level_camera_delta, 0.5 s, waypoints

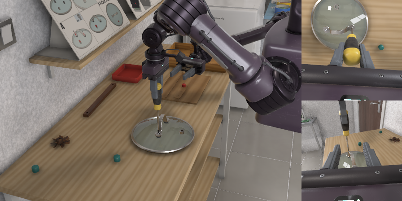R 83 636 1314, -56 5 -83, -83 0 56, 46. L -3 615 1140, 1 100 0, -45 0 -89, 28. Base. Camera 830, -2 49 87, 100 4 0

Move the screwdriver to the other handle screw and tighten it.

R500500500 L498503499501627501472 B500500500
